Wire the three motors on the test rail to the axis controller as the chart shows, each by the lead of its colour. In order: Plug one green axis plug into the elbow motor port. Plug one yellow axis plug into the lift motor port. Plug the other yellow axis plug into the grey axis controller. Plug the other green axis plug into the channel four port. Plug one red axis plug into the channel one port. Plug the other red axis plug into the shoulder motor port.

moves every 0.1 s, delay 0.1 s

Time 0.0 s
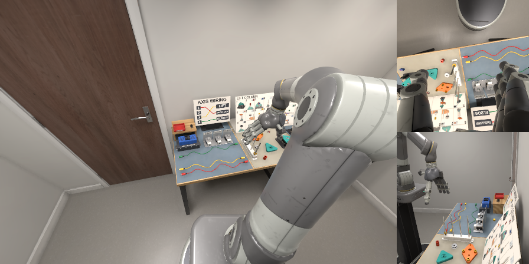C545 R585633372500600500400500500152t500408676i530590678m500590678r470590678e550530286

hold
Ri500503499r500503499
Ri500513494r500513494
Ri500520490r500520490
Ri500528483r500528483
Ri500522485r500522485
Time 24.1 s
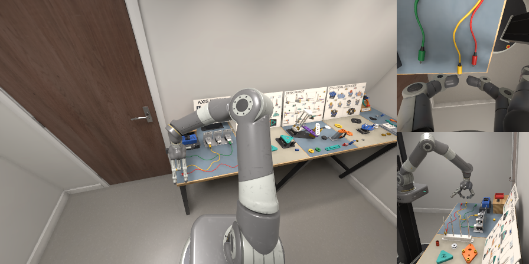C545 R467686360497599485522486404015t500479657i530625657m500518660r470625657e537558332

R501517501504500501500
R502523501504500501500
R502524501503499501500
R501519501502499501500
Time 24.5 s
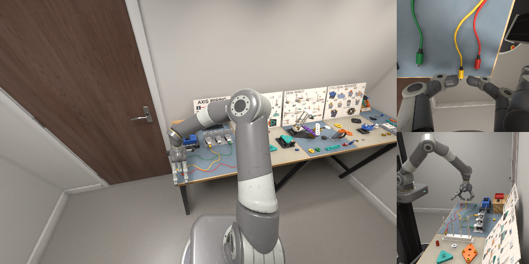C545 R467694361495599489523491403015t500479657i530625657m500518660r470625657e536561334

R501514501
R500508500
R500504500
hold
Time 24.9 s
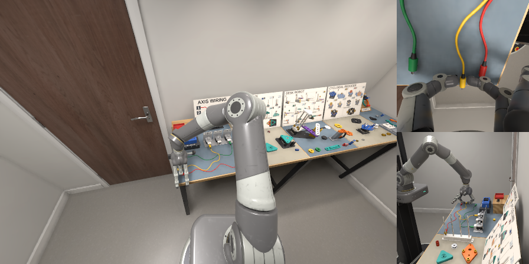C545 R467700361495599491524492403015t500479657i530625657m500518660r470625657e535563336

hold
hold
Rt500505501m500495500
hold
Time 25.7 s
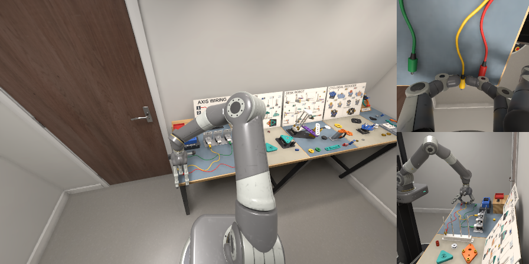C545 R467700361495599491523492403008t500483658i530625657m500514661r470625657e535563336

R500499500t500503498m500494497r500494505
R500496500i500497503r500494505
R501489500498502499500i500493505r500494505
R502480501495504499500t500504498i500492506m500494497r500492506
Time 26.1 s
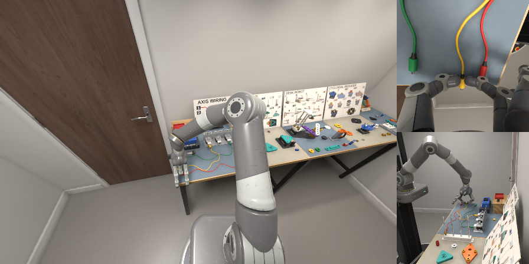C545 R467699361495599490523492403006t500483658i530621661m500513660r470618662e535562335

R504478506494509499500i500492506m500493497r500493505
R508483511493517499500t500505497i500492505m500492496r500494504
R512490515492525500500t500506497i500493504m500491496r500495503
R515496518493530500500m500490495r500496502
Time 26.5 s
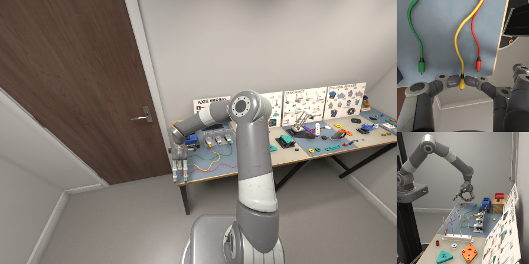C545 R471690365492598481497481402006t500483658i530608669m500513660r470610668e540561335

R516499519493532501500t500507497i500499501
R516500519494532502500t500508496m500489494
R516500519494531502500i500501500m500488494r500501500
R516499519494531503500t500509495m500487493
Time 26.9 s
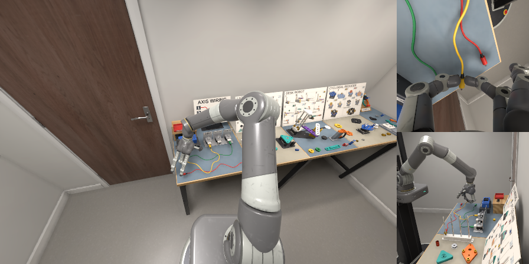C545 R477690374480595478451471418006t500484658i530608670m500513660r470607670e547563335

R516499519495532504500m500486492
R516500519496532505500i500499501m500485491r500498501
R516500518497531505500
R515500518497530505500t500510494i500498501m500484490r500498501
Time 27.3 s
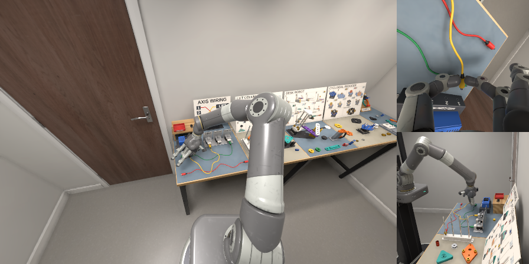C545 R484690383465592485420462453006t500484658i530608670m500513660r470607670e556563334

R513504517498525505500
R509511515499517504500t500511493m500482489r500498501
R504515513500510502500t500512493i500497501r500497502
R499515511i500497502m500481489r500497502
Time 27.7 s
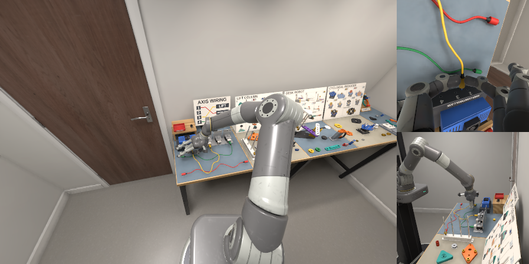C545 R488694390457590494413456479006t500484658i530605671m500513660r470605671e561565334

R498511508i500497502m500480488r500497502
R499505507t500513492i500496502m500479487r500497502
R499501504t500510494i500495502m500484490r500496502
Rt500508495i500495503m500488493r500496502
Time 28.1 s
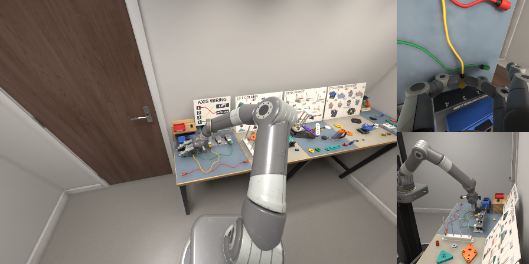C545 R487697393457590494413456479006t500484658i530601673m500513661r470602673e560569337

R500500500i500495502
Ri500496502r500496501
Rr500497501
R500499501r500497501
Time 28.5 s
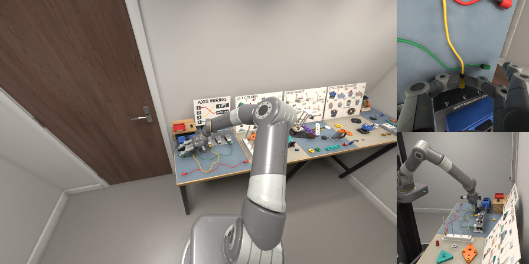C545 R487697393457590495413457479006t500484658i530595676m500513661r470596675e560569337

R499499503498499500500
R499499504
R499499505499499500500
R499499505499499500500
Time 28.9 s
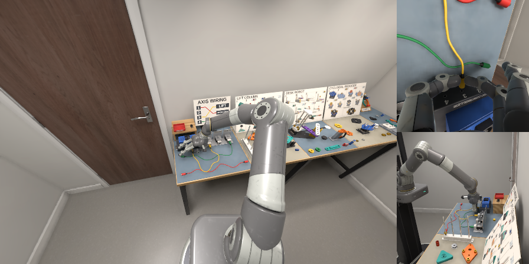C545 R487696394457590492413456478006t500484658i530595676m500513661r470595676e560570338

R499499506
R499500506
R499499507t500509494m500485491
R499499508t500511493m500482489
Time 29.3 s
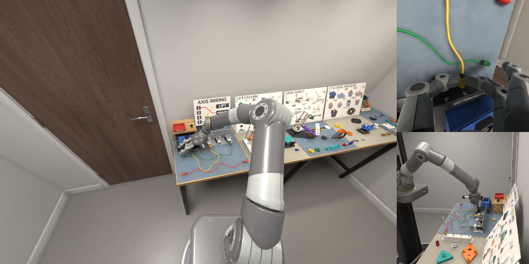C545 R486696396457590491413456478006t500484658i530595676m500513661r470595676e559572339

R499499508t500513492m500480487
R499499509t500514491m500478485
R499499508t500516490m500476484
Rm500476483
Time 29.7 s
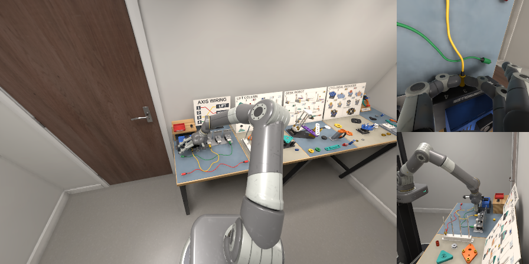C545 R486696398457590491413456478006t500484658i530595676m500513661r470595676e558573340

hold
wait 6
R500499502t500511493m500482489
R500500500500500500500t500503498m500494497
Rt500499500m500501500
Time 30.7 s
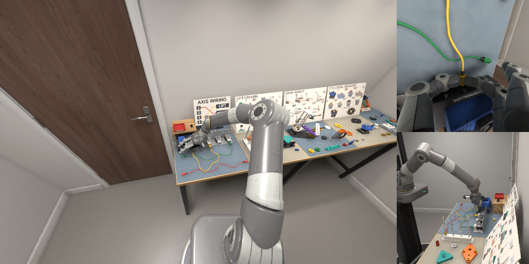C545 R486696398457590491413456478006t500484659i530595676m500513661r470595676e559572340

R500500499t500497500m500502500
R501501496501501500500t500496500m500504500
R502502492t500495500i500502499m500506500r500502499
R502502491502501500500t500497500i500515492m500504500r500515492
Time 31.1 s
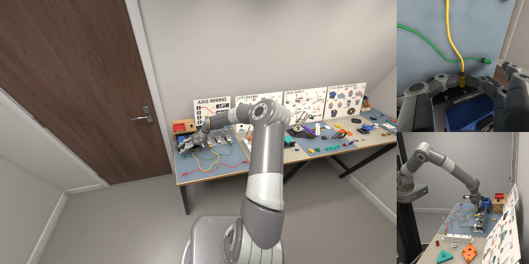C545 R486697396457590492413456479013t500480659i530595676m500516661r470595676e559571339

R502502492502502501500i500519489r500517491
R501502495t500500499i500522486r500516490
R501501498501500500500i500516489m500500499r500515489
Ri500510492r500513490
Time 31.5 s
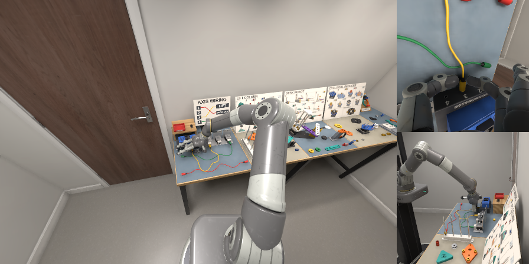C545 R487697394456590495413456479015t500480657i530621660m500518660r470617663e561569337

R500501499t500504500i500506495m500495499r500510492
Ri500503497m500495500
Rt500504500
Rt500504500m500495500
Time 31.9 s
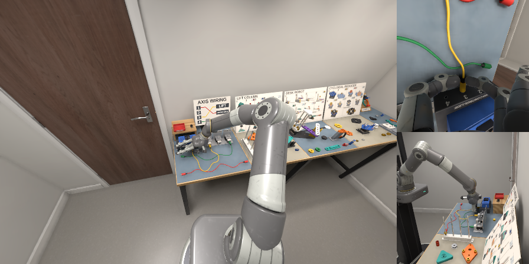C545 R487697394456590495413456479008t500483657i530622660m500514660r470624657e561569337

R499500500m500495500
Rt500503500m500495500
Rt500504500m500495500
Rt500499500m500499500
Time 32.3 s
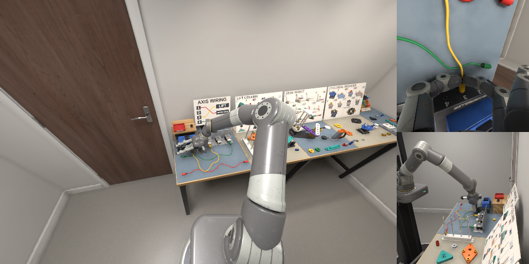C545 R487697394456590495413456479000t500486658i530621660m500509661r470624657e561570337

Rt500502499i500502498m500495497r500498502
Ri500501499r500495504
Rt500503499i500500499m500494497r500495505
Rt500504498i500500499r500494505
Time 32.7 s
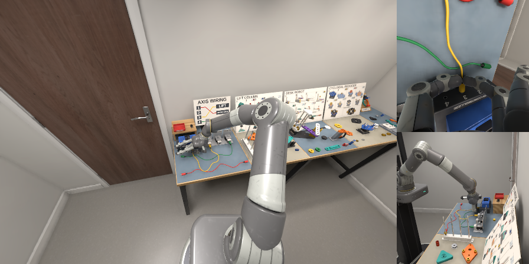C545 R487697394456590495413456479000t500486658i530619662m500509660r470621660e561570338

Ri500500499m500493496r500494504
Rt500505498i500502498m500492496r500498501
Rt500505497i500503498m500491495r500503498
hold
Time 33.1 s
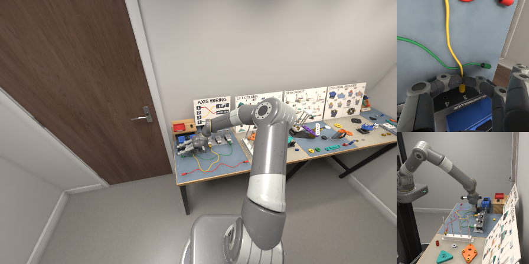C545 R487697394456590495413456479000t500486658i530614666m500509661r470613667e561570338

Rt500506497i500503497m500489494r500504497
hold
R500499500t500507496i500501499m500488493
R501497501
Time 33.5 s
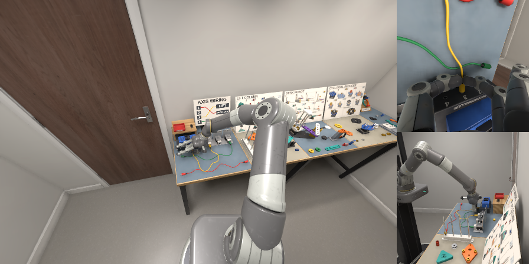C545 R487697394456590495413456479000t500486658i530613667m500509661r470616665e561569337

R500497502t500508496i500503498m500486492r500499500
R500497504
R500497507500500500500t500509495i500502499m500485491
R499498509t500510494m500484490r500502498
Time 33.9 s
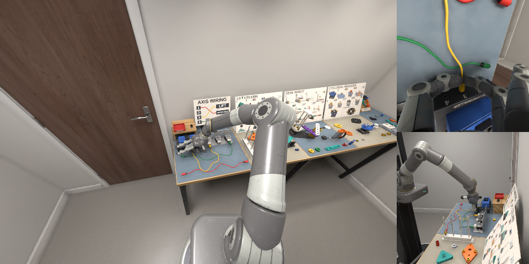C545 R487696394456590494413456479000t500486658i530615666m500508661r470610669e560570338

R499499510t500511494i500499500m500483489r500504497
R499498510t500511493i500498501m500483488r500504497
Rt500512493i500496502m500482488
Ri500493504m500481487r500503498
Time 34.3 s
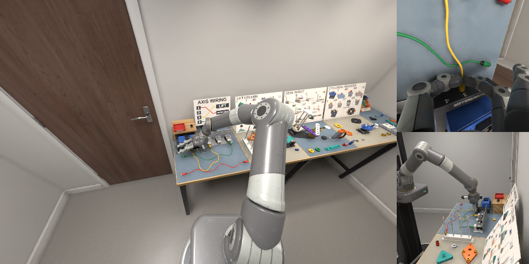C545 R487696395456590494413456479000t500486659i530611668m500508661r470609669e560570339

Rt500513492i500493505m500480486
Ri500492505m500479486r500502498
R499499507r500501499
R500499504t500509494i500502498m500486490r500504497
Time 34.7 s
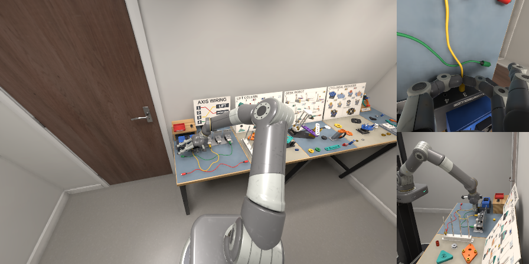C545 R486697395456590494413456479000t500486659i530603672m500508662r470611668e560570339

R500499501500500500500t500500498i500514491m500499496r500510492
R500500500t500494499i500521485m500508498r500511491
Rt500493500i500516489m500510499r500510492
Rt500492500i500509492m500510500
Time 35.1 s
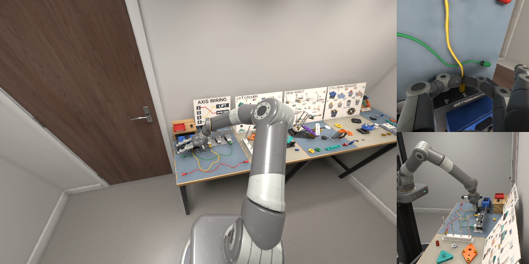C545 R487696395456590494413456480011t500482658i530623659m500516660r470623658e560570338

Rt500495500m500505500
R501498500t500499500i500502498m500501500
R501495499t500497500i500505496m500503500
R500490497501499497500i500505496
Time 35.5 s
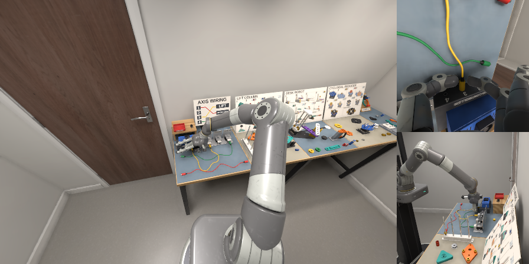C545 R487695395456590494413456479017t500479658i530622660m500519660r470625657e560569337

R499486495502497494500
R493485492502492492500
R488487490503487490500
R481491489505480489500
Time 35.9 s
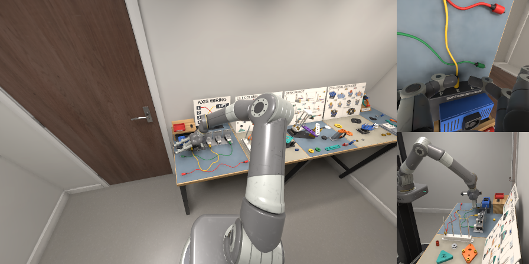C545 R484690392468594493411467467022t500476658i530624658m500522660r470625657e551562334

R475495487506476490500
R474498487506476491500
R477499488506477492500
R482500492505482495500
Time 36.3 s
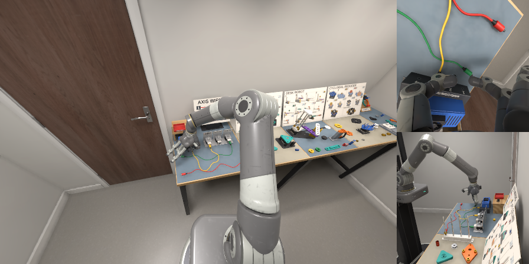C545 R474688386483598494426483434022t500476658i530624658m500522660r470625657e538559333

R488501494504488497500
R494502497502494498500
hold
R499501499
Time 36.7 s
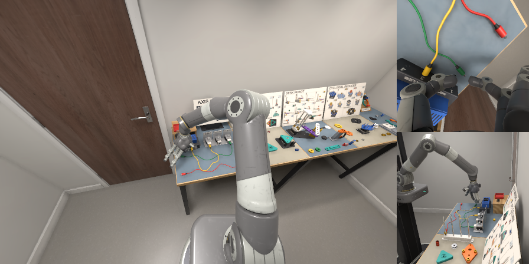C545 R471689385487599496434488426022t500476658i530624658m500522660r470625657e535559333

hold
hold
hold
R500508502502500498500
R500516503505500496500
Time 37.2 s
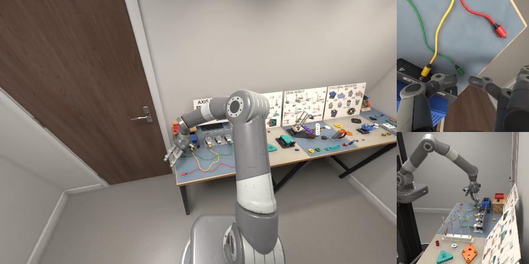C545 R471692385489599498434491426022t500476658i530624658m500522660r470625657e533560333

R499520502505500496500
R499519500503500497500
R501514499502498499500
R501509496501494500500t500501500i500501499
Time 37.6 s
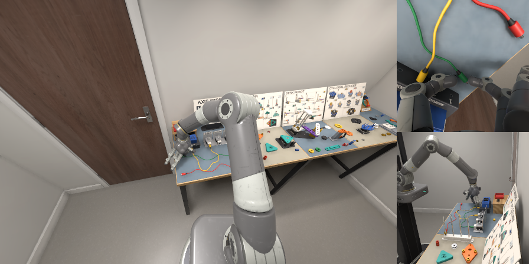C545 R471699385492600502434496425022t500476658i530623658m500522660r470625657e528562334

R500504490500488500500t500503499m500497499r500499501
R500501486500483500500t500501500m500498500r500500499
R502500486500476500500t500502500i500501499m500497499r500499501
R503500487499470500500t500505498i500498502m500494497r500496504
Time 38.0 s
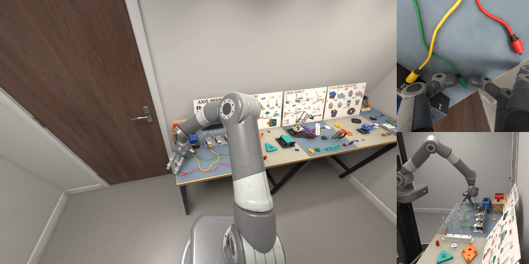C545 R471700380492600500457496410019t500478657i530623659m500520659r470624657e531562335

R503501489498469501500t500509496i500495504m500487494r500493506
R502500492498470501500t500512494i500492506m500483491r500493506
R501501496498477500500t500509497i500492506m500488495r500492506
R501502500498486500500t500497503i500511491m500506505r500506494
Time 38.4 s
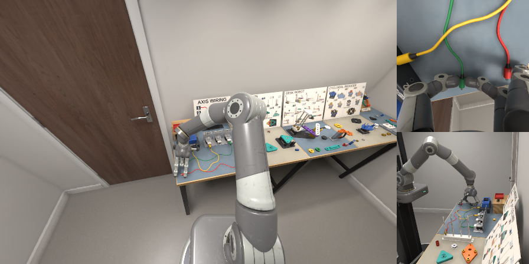C545 R472700376493600494502494400007t500482657i530610669m500512655r470615665e536565337

R500502501498494500500m500508506r500508493
R500502501499498500500t500496502m500510507
Rt500498501i500505496m500504502
Rt500499499i500503497m500500499
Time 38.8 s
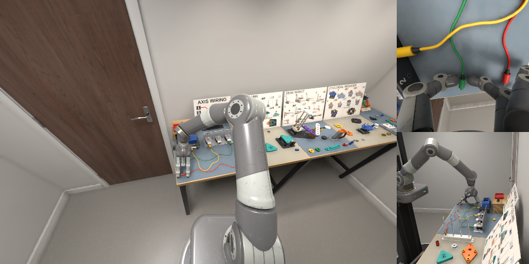C545 R472700377493599492506492401018t500479659i530624658m500520662r470624657e537566338

R501500500t500500499i500501499m500498498
Ri500501499
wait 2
R499500500
Rt500504500m500496500
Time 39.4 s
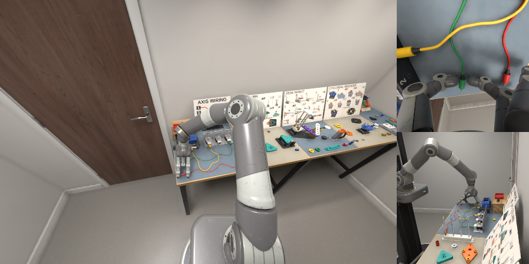C545 R472700377493599492506492400016t500479658i530625657m500519660r470624657e537566338

R499500500m500495500
Rt500504500m500495500
Rt500504500m500495500
Rt500501499i500499501m500496498r500499501
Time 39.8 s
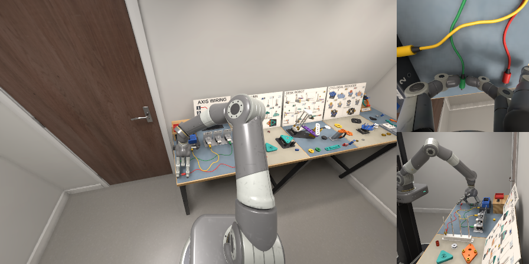C545 R472700377493599492506492400009t500483658i530625657m500515660r470624657e536566338

Rt500506496i500495504m500487492r500494505
Rt500511492i500493506m500479486r500493506
Rt500513492i500493506m500479486r500492506
R500499500t500514492i500492506m500478486r500492506
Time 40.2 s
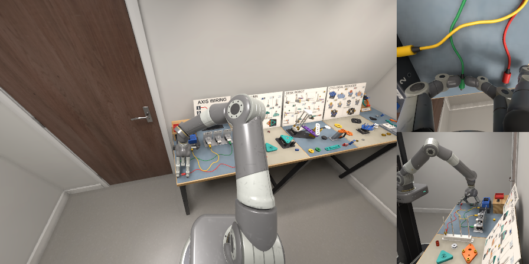C545 R472700377493599492506492400006t500484657i530620661m500513659r470619662e537566338

R500497500i500492506r500492506
R500493500499501500500i500492506r500492505
R501485499497502500500i500492505r500492505
R503478499495504500500i500492505m500477486r500492505
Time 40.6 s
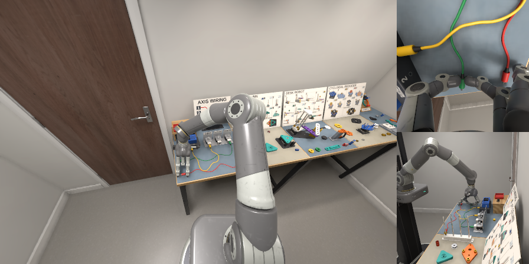C545 R472698376493599491505491401005t500484657i530611668m500513659r470609669e538565337

R509480500493511500500t500514491r500492505
R515486501492518500500i500494503r500492505
R519492502492524501500
R522497502492529501500
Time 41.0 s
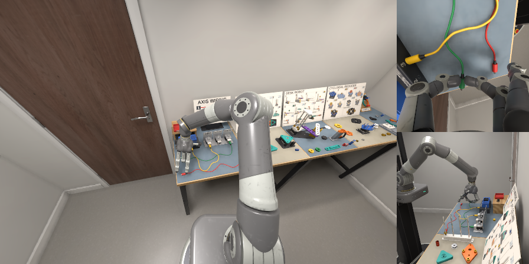C545 R478690377489598482479480404005t500484658i530601674m500512660r470599675e543563335

R525500504493530502500i500496502
R526500507494530503500i500495502
R527499509494530504500e523497494
R526499511494530505500
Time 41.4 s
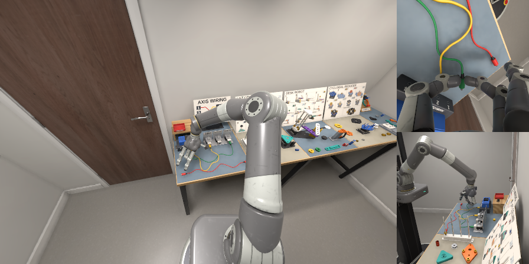C545 R487690379478595480443471423005t500484658i530597675m500512660r470598675e553561333

R522500514495530505500
R518500516496529505500
R513501517497527505500
R509504517498524505500
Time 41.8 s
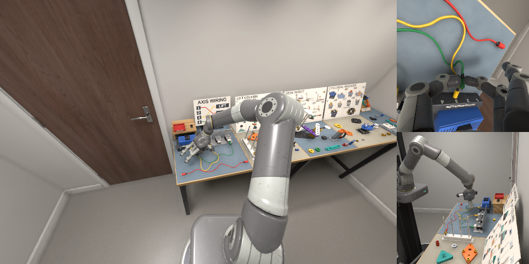C545 R496690386463592487418461459005t500484658i530595676m500512660r470598675e562562331

R505510515499517504500
R502515513500510502500
R499515511500504501500
R498511510
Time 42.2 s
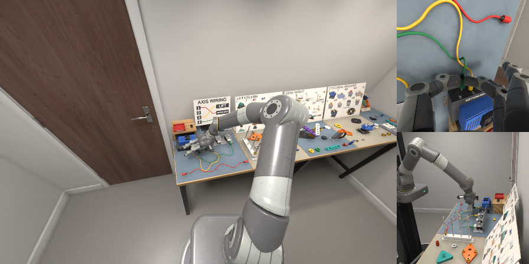C545 R497695393456590494413456479005t500484658i530595676m500512660r470598675e564566334

R499507507
R499502505501500500500
hold
hold
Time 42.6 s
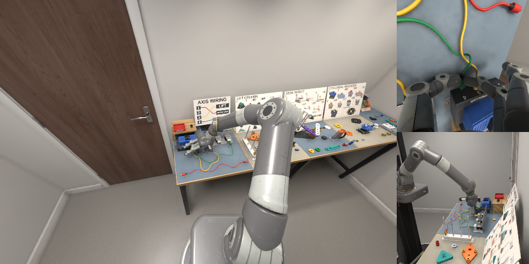C545 R497697395456590495413456479005t500484658i530595676m500512660r470598675e564569336

hold
R500500501
R499500503499499500500
R499500505
R499500506499499499500
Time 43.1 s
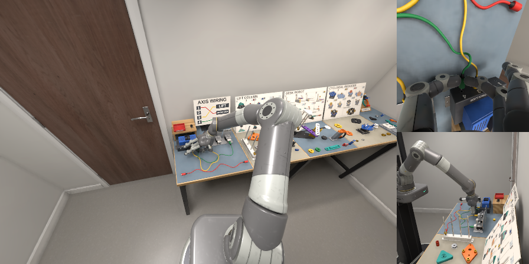C545 R496697397456590494413456479005t500484658i530595676m500512660r470598675e563570337

R499500505499499499500
R499500505
R499499507
R499499508
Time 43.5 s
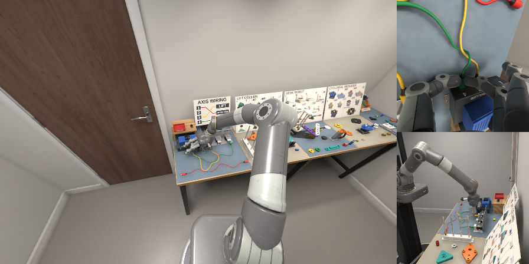C545 R496697398457590492413456479005t500484658i530595676m500512660r470598675e562571338

R499499509
R499499510
R499499511
R499499509
